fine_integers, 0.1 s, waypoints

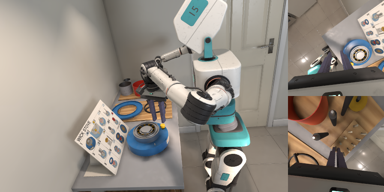R 416 -555 80, 0 0 -100, -82 -57 0, 7. L 330 270 307, -1 -1 -100, 92 -38 0, 37. Base. Camera 182 1012 829, 23 -86 -45, -97 -17 -18
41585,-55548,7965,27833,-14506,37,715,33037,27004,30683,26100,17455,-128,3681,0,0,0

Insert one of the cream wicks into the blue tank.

41603,-55370,9917,27860,-14572,31,620,33021,26927,30692,26047,17510,-129,3681,-1,0,7
